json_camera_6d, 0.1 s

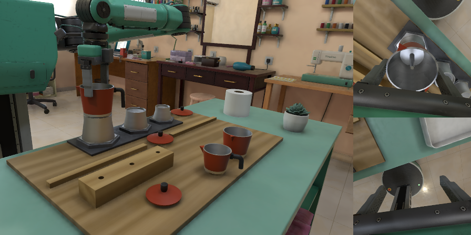R -524 -116 485, -6 95 30, -74 16 -65, 110. L -227 -82 716, -6 95 31, 14 -30 94, 93. Base. Camera 337, 6 -95 -31
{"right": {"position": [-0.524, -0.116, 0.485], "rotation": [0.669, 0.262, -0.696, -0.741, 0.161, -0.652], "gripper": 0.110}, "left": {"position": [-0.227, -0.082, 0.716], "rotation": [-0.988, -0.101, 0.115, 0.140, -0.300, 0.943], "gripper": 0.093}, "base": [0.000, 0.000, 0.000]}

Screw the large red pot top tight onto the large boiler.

{"right": {"position": [-0.524, -0.117, 0.485], "rotation": [0.669, 0.262, -0.696, -0.741, 0.161, -0.652], "gripper": 0.110}, "left": {"position": [-0.227, -0.082, 0.716], "rotation": [-0.824, -0.225, 0.520, 0.562, -0.216, 0.798], "gripper": 0.083}, "base": [0.000, 0.000, 0.000]}
